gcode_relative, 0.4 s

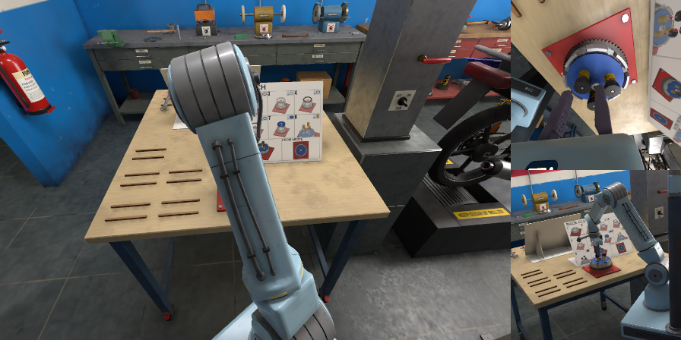R 493 -193 124, 1 0 -100, 73 -68 1, 35. Head -40 42. Camera 4 131 610, 57 -48 -67, -64 -76 0

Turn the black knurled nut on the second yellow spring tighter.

G91 G1 X0.4 Y13.7 Z-15.1 A-0.5 B0.2 C44.6 S15.2
